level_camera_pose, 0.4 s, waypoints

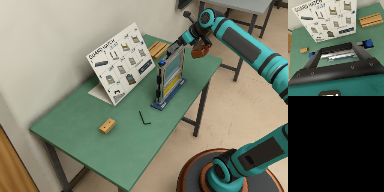R 150 662 1066, -59 74 34, 54 4 84, 99. Camera 977, 0 68 73, 100 0 0
R537666516441574534554504584099

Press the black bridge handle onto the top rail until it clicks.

R538667517442574534554503584089
